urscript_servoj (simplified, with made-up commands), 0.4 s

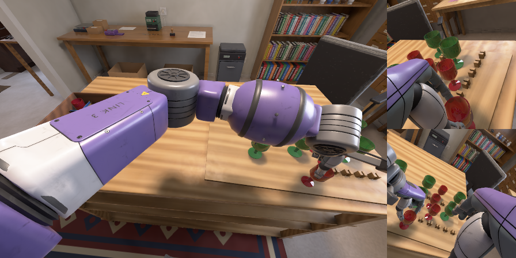R joints 90 112 -33 137 -81 71 -145, 345 -340 290, 0 0 -100, 100 0 0, 96, tips 15 -12 123, 21 106 124, 4 106 125, -13 107 122. L joints 110 -4 -93 85 52 -59 74, 466 -252 90, -13 -22 -97, -87 50 0, 22, tips 15 -21 124, 15 -71 126, 7 -43 73, -10 -40 65. Torso joints 400. Base. Head 20 48. Camera 171 27 458, 63 23 -74, 34 -94 0
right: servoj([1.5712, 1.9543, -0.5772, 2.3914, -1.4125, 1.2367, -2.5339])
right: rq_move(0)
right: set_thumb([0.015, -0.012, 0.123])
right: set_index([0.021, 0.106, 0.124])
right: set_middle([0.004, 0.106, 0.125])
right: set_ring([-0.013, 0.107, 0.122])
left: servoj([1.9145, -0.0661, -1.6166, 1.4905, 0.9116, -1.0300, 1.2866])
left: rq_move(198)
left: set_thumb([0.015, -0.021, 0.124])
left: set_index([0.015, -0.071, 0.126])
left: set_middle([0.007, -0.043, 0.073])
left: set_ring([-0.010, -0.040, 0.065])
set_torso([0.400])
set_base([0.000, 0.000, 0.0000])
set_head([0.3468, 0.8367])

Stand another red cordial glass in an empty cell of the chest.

left: servoj([1.9754, -0.0632, -1.5529, 1.5131, 0.9805, -1.0925, 1.2614])
left: rq_move(239)
left: set_thumb([0.016, -0.035, 0.121])
left: set_index([0.017, -0.058, 0.123])
left: set_middle([0.007, -0.043, 0.069])
left: set_ring([-0.010, -0.040, 0.061])
